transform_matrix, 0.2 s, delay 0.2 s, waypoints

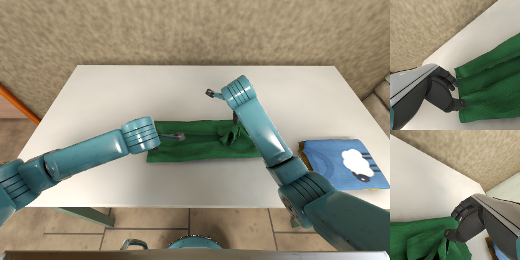R 553 -166 864, -1 0 -100, 74 -67 0, 34, tips 15 22 124, 21 71 125, 4 72 125. L 454 142 851, 0 0 -100, -93 -37 -1, 35, tips 15 -22 125, 21 -71 125, 4 -71 125. Base. Head 0 54. Camera 138 0 1362, 58 0 -81, 0 -100 0
right matrix: 0.669 0.743 -0.005 0.553 0.743 -0.669 0.000 -0.166 -0.003 -0.004 -1.000 0.864; gripper: 0.034; thumb: 0.015 0.022 0.124; index: 0.021 0.071 0.125; middle: 0.004 0.072 0.125
left matrix: 0.372 -0.928 0.004 0.454 -0.928 -0.372 0.003 0.142 -0.001 -0.005 -1.000 0.851; gripper: 0.035; thumb: 0.015 -0.022 0.125; index: 0.021 -0.071 0.125; middle: 0.004 -0.071 0.125
base: 0.000 0.000 0.000
head: 0.001 0.950

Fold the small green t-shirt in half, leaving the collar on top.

right matrix: 0.500 0.866 -0.005 0.559 0.866 -0.500 -0.001 -0.174 -0.003 -0.004 -1.000 0.892; gripper: 0.035; thumb: 0.016 0.021 0.124
left matrix: 0.218 -0.976 -0.005 0.458 -0.976 -0.218 0.003 0.142 -0.004 0.004 -1.000 0.879; gripper: 0.034; middle: 0.004 -0.072 0.125
